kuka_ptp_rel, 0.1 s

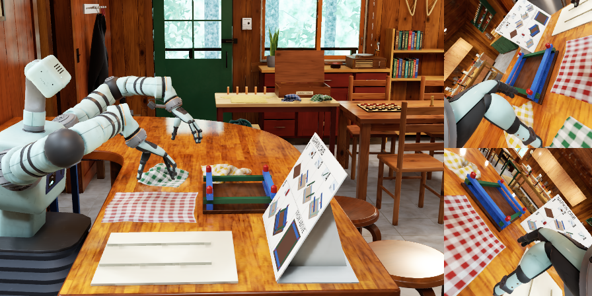R joints 108 72 -70 129 109 -95 103, 459 -128 1145, 0 0 -100, 99 17 0, 81, tips 13 -10 103, 17 86 105, 3 89 105. L joints 114 91 -86 114 119 -70 45, 510 247 1167, 0 0 -100, -91 42 0, 81, tips 12 11 103, 18 -89 104, 4 -90 105. Torso joints 259. Base. Camera 695 -1695 1626, -3 97 -24, 100 3 0

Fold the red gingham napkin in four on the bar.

R: PTP_REL {A1 -0.18, A2 0.01, A3 0.23, A4 0.22, A5 -0.04, A6 0.30, A7 -0.61}
R: SET_thumb({thumb_x 0.0, thumb_y 4.6, thumb_z 0.5})
R: SET_index({index_x -0.4, index_y -3.0, index_z 0.3})
R: SET_middle({middle_x 0.6, middle_y -3.0, middle_z 0.1})
L: PTP_REL {A1 -0.20, A2 -0.32, A3 0.15, A4 -0.08, A5 0.15, A6 0.25, A7 -0.65}
L: SET_thumb({thumb_x 0.0, thumb_y -2.0, thumb_z 0.4})
L: SET_index({index_x 0.0, index_y 4.5, index_z 0.5})
L: SET_middle({middle_x 0.6, middle_y 2.5, middle_z -0.4})
